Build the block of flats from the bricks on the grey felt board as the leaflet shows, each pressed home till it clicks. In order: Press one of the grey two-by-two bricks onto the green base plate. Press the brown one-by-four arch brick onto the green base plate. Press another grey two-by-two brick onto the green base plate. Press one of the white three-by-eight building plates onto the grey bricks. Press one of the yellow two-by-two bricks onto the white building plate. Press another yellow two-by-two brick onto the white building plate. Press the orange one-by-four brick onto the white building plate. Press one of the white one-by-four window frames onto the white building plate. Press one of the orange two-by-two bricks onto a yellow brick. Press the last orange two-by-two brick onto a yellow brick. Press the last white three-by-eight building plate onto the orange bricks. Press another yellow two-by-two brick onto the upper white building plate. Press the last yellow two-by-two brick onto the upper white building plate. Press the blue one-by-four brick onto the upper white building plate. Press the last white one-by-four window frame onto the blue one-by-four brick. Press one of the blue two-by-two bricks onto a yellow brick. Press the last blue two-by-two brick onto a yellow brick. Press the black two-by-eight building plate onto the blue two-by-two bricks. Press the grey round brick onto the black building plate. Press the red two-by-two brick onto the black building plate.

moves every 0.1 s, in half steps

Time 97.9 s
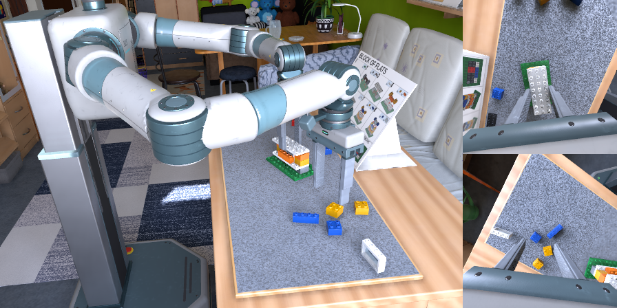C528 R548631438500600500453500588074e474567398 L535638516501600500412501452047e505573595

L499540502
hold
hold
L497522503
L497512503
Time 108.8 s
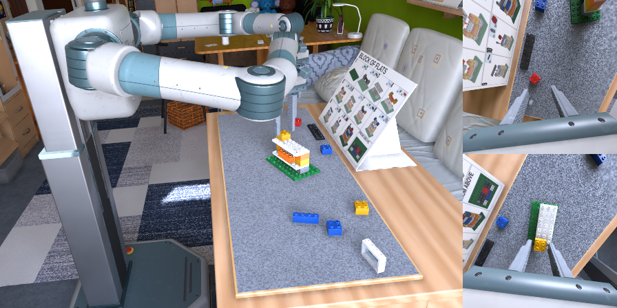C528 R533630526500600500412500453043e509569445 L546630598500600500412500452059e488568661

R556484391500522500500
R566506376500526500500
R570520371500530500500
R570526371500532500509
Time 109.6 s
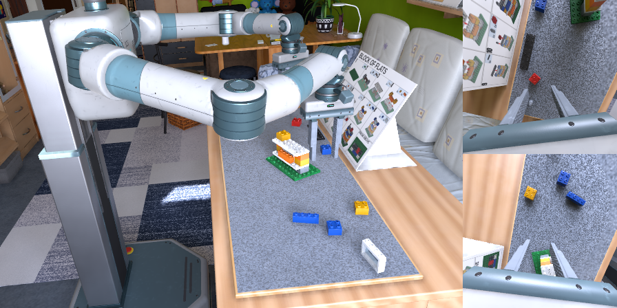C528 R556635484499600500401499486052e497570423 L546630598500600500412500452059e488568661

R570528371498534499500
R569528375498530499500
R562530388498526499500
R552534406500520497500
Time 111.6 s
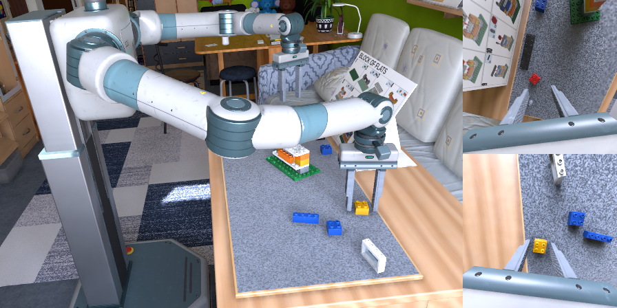C528 R573654454500600500401500511043e494577421 L546630598500600500412500452059e488568661

R497498500500500500460
R499498502500500500490
R497498503500500500490
R497498503500500500490
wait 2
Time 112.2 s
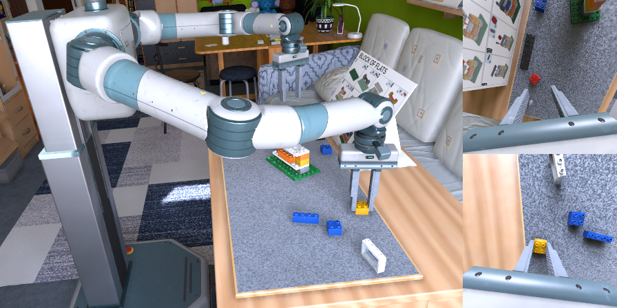C528 R573654454500600500401500511030e494577421 L546630598500600500412500452059e488568661

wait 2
R497474500
R495450506500498500500
R480424533500492500500
R461414566500482500500
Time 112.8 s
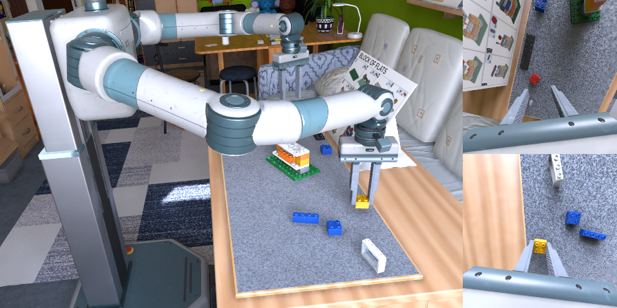C528 R572648455500600500400500510030e494575420 L546630598500600500412500452059e488568661

R441420599500468500500
R429434620500460500500e511472509
R423448631500454503500
R420454634500450503500
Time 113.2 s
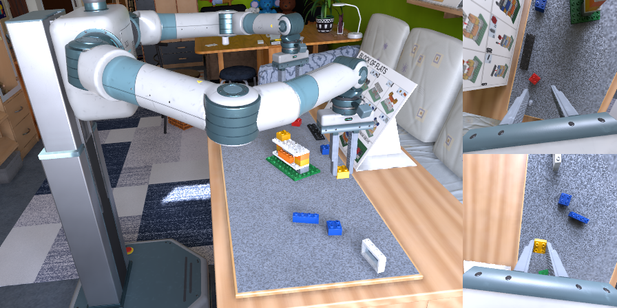C528 R562636474501600499401501489030e495569420 L546630598500600500412500452059e488568661

R419456636500450503500
R420458634502452501500
R425468625502458501500
R435484607502466501500
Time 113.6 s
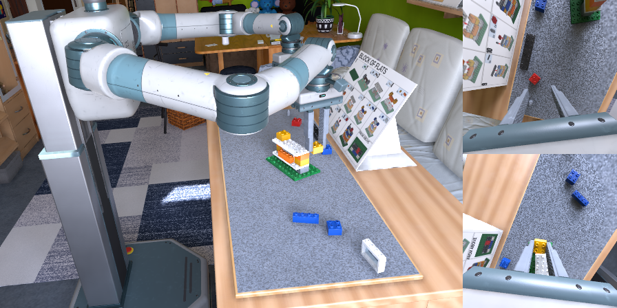C528 R549629496501600500408501461030e500567426 L546630598500600500412500452059e488568661

R455508574
R474524541502490501500
R490526515
hold
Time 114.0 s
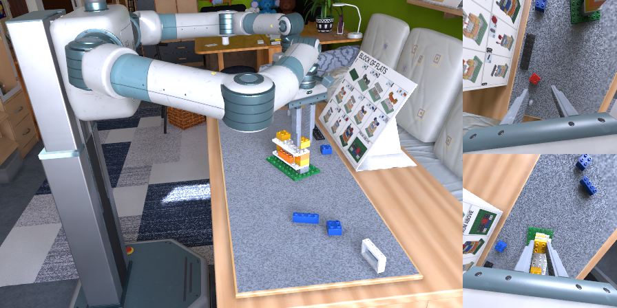C528 R543632506500600500412500453030e502569431 L546630598500600500412500452059e488568661

hold
hold
hold
R497500500
R496504499
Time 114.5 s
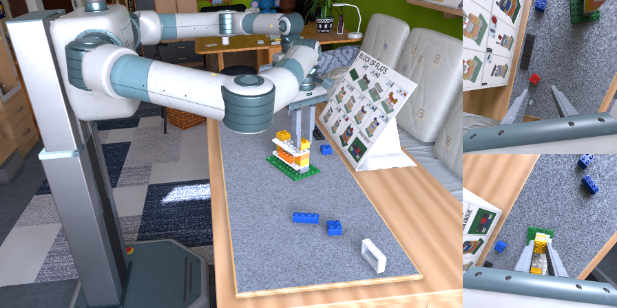C528 R543633506500600500412500453030e502570431 L546630598500600500412500452059e488568661

R496506499
R497506500
R497506500
hold
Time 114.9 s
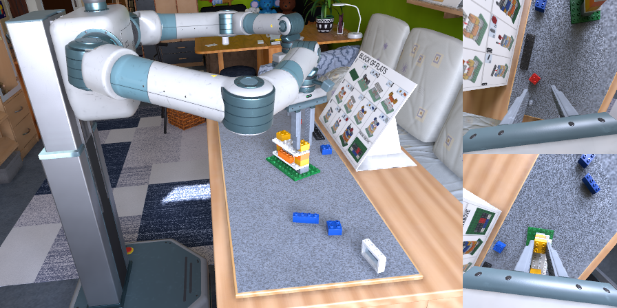C528 R543634506500600500412500453030e502570431 L546630598500600500412500452059e488568661

R497502500
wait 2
R497506500
R497512500
R497516500
R497518500
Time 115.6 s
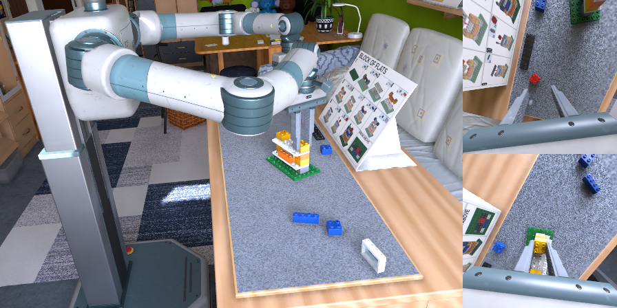C528 R543635506500600500412501453030e502571431 L546630598500600500412500452059e488568661

hold
R497514500
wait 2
R497506500
R497500500
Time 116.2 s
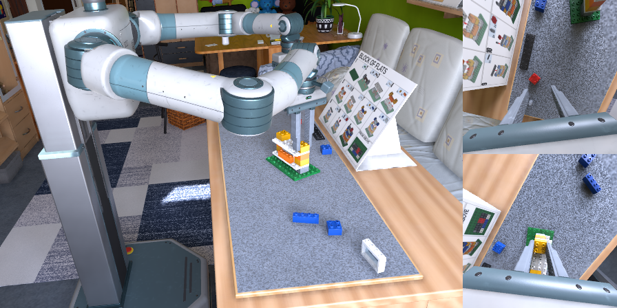C528 R543635506500600500412500453030e502571431 L545630598500600500412500452059e488568661

R497498500
R497498500500498500513
hold
hold
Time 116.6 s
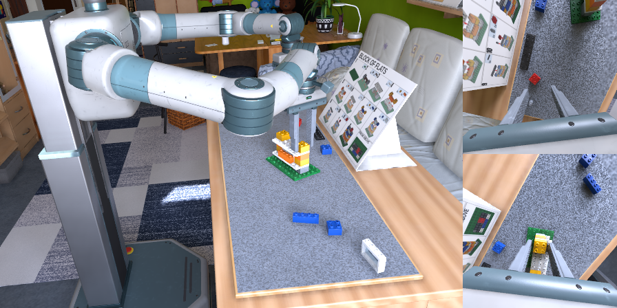C528 R543635506500600500412500452043e502571431 L546630598500600500412500452059e488568661

hold
R497494500
R497474500
R496454492
R494448454500488500500
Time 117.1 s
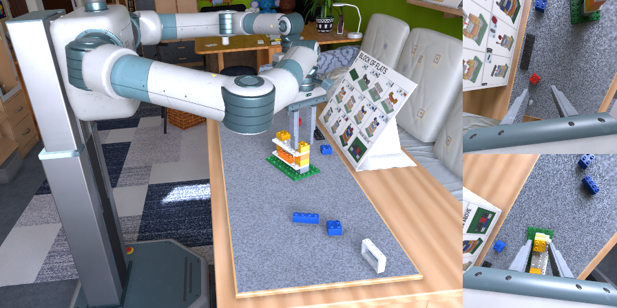C528 R543632506500600500412500452043e502569431 L546630598500600500412500452059e488568661

R489458410500472500500
R484488372500454500500
R482516355500442500500
R482536353499434502500
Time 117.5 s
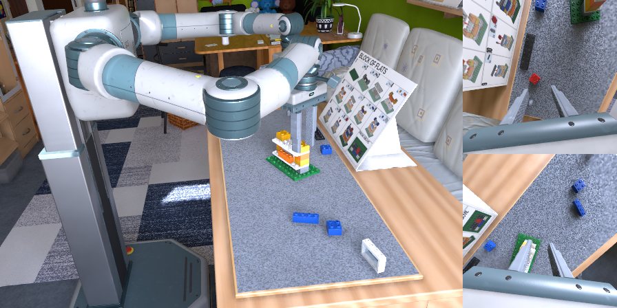C528 R541628488501600500425501434043e493567417 L546630598500600500412500452059e488568661

R483544354499430502493e421508414
R483544354500430500500e418504420
R482546355500432500500e416500423
R481548365500440500500
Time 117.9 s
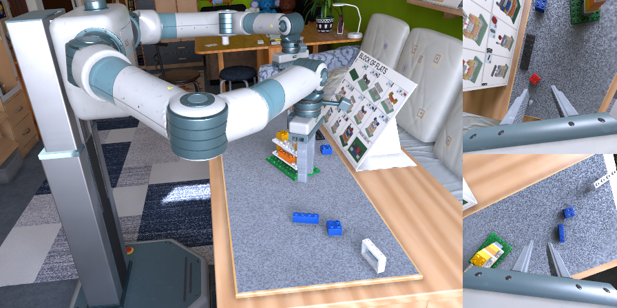C528 R538636462500600501458501409036e478568401 L546630598500600500412500452059e488568661

R485548386498450499500
R488548423498466499500
R493544458
R497530485
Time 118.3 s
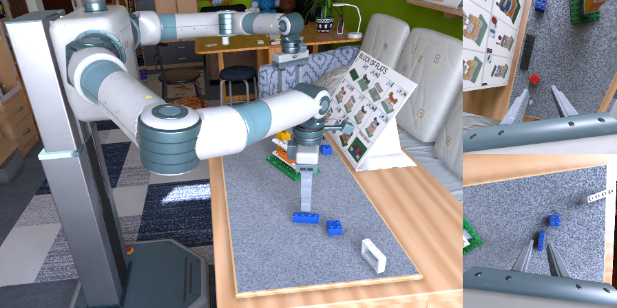C528 R536645446500600501481501402036e469570394 L546630597500600500412500452059e488568661

R498514496497498500500
R499502502
hold
R497496503500500500500
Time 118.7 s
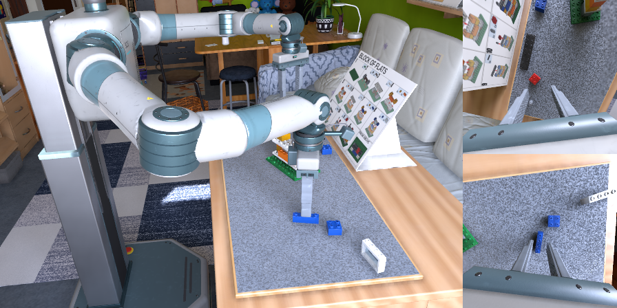C528 R536647446500600500482500402036e469570395 L546630598500600500412500452059e488568661

R497500503
R497514503
R499530504
R499538504
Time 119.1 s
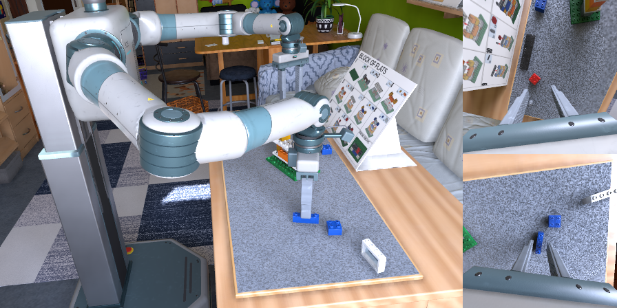C528 R536649446500600500482500402036e469571395 L546630598500600500412500452059e488568661

R500534503
R499520502
R499508502
hold
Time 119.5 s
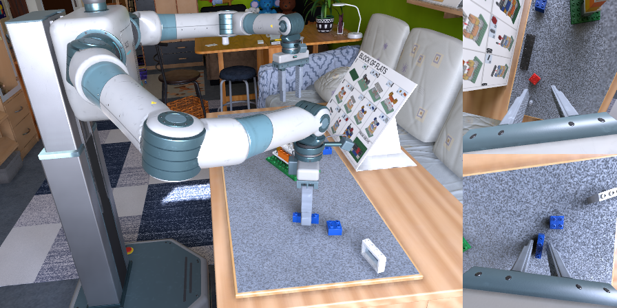C528 R537654446500600500482500402036e470573395 L546630598500600500412500452059e488568661

R499498502500500500464
hold
hold
hold
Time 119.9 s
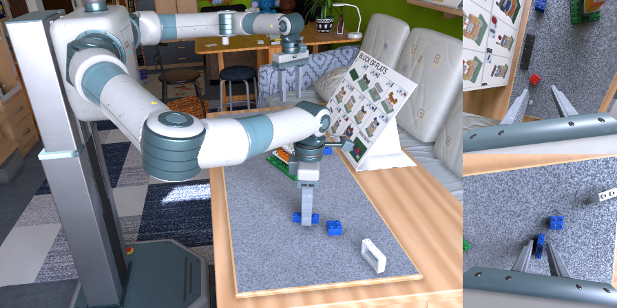C528 R537654446500600500482500402033e470573396 L546630598500600500412500452059e488568661

hold
hold
hold
R496498502
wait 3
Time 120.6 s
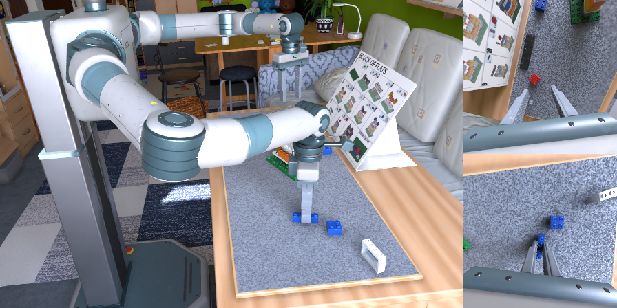C528 R536654446500600500482500402014e470573395 L546630598500600500412500452059e488568661

R499476502
R499454507501502498500
R496426533501510498500
R493414565500522500500
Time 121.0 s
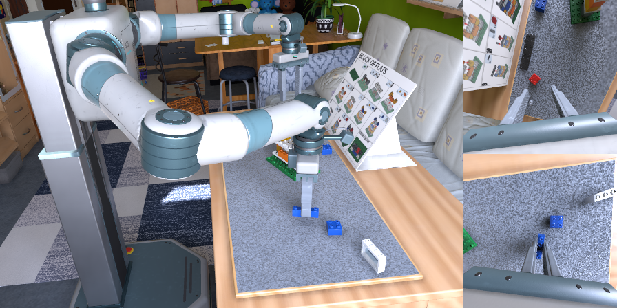C528 R536649447500600500480501402014e469571395 L546630597500600500412500452059e488568661

R491418602499536502500
R491430627499546502500e572486557
R488444640499554502500e580490569
R487448645500558500500e581492575
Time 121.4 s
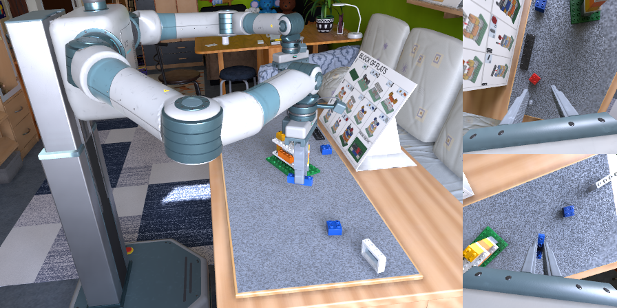C528 R535636467500600500457500410014e480568403 L546630598500600500412500452059e488568661

R486454646500562500500e582492580
R487452645501562498500
R487452645500560500500
R488454643502556501500
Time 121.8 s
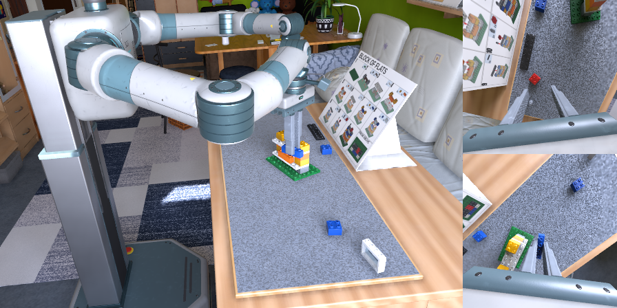C528 R534628492500600499427500431014e493567417 L546630598500600500412500452059e488568661

R487468632502548501500
R490484613501538498500
R493506575501524498500
R494524539
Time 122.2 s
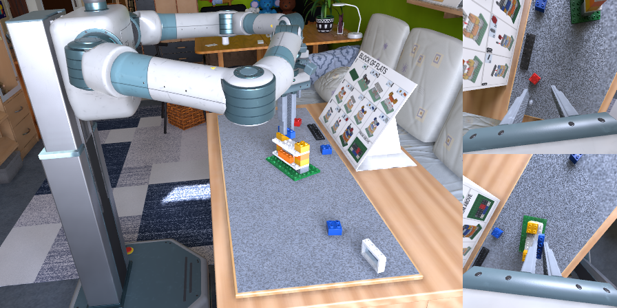C528 R532625512500600499413500451014e503566433 L546630598500600500412500452059e488568661

R495524512
hold
hold
hold
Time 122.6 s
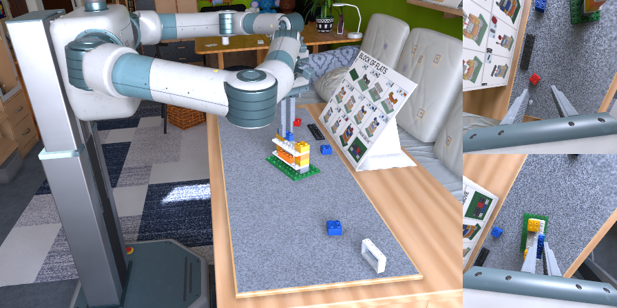C528 R532628514500600500412500453014e504568434 L546630598500600500412500452059e488568661

hold
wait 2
R500500497
hold
hold
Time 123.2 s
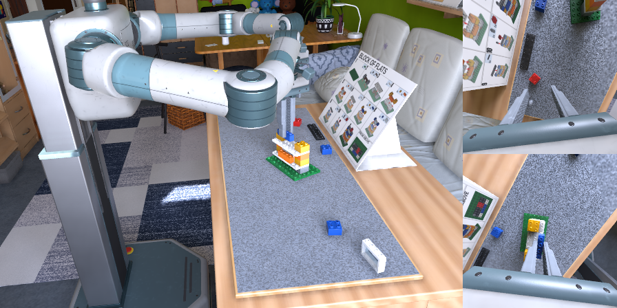C528 R532628513500600500412500452014e504568434 L546630598500600500412500452059e488568661

hold
R497504500
R496510502
R494520501
R497524500
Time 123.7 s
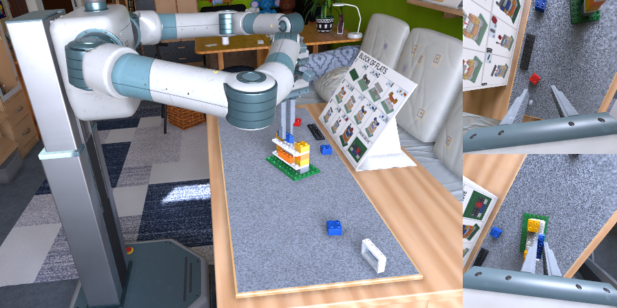C528 R532630513500600500412500452014e504569434 L546630598500600500412500452059e488568661

R498524499
R500518500
R499512502
R499508502
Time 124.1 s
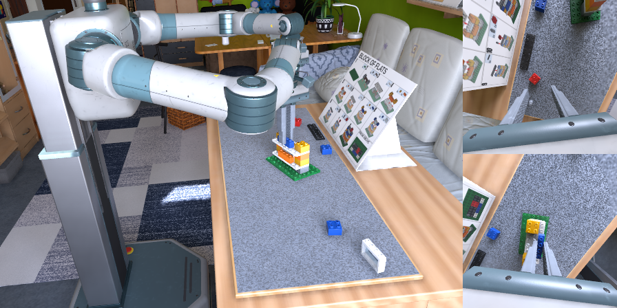C528 R532634513500600500412500452014e503571434 L546630598500600500412500452059e488568661

R499506502
hold
hold
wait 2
R499502502
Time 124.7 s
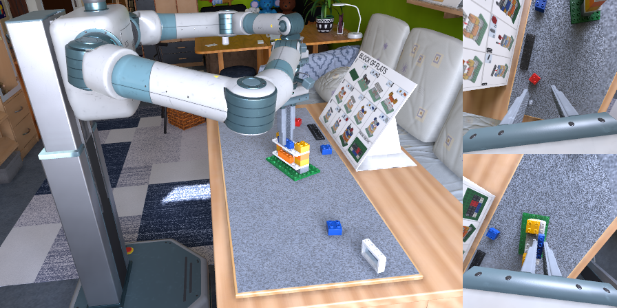C528 R532634514500600500412500452014e503572434 L546630598500600500412500452059e488568661

hold
hold
R499500502
R499506502
R497510500
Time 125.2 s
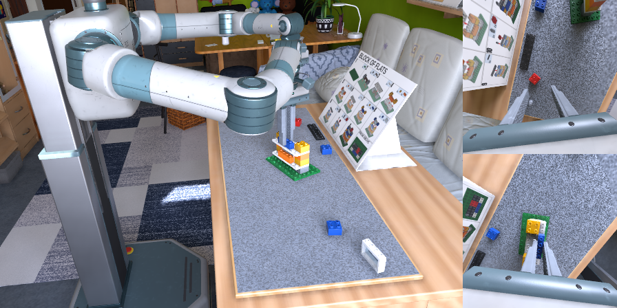C528 R532635514500600500412500453014e503572434 L546630598500600500412500452059e488568661

R497514500
R498518499
hold
hold
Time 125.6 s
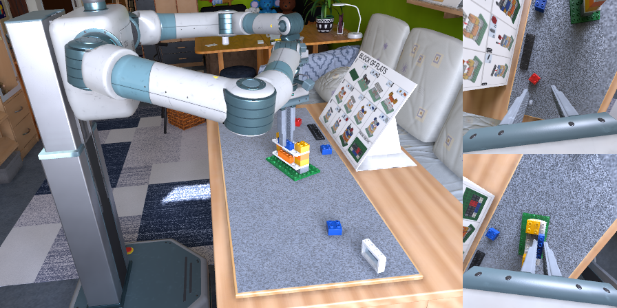C528 R532635514500600501412500453014e503572434 L545630598500600500412500452059e488568661

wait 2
R498506499
R498500499
R497498497
R497498497500500500513
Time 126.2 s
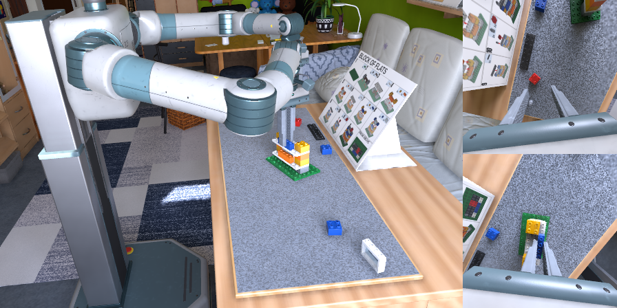C528 R532635514500600500412500453014e503572434 L546631598500600500412500452059e488568661

hold
R497498500
hold
R497494500
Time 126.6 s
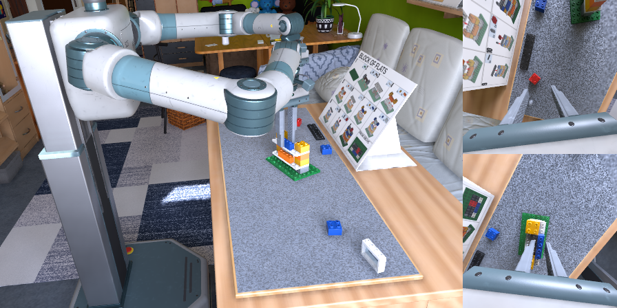C528 R532635513500600500412500453027e503572433 L546630598500600500412500452059e488568661

R498476499
R502454488500504500500
R515446453500518500500
R530454410500534500500
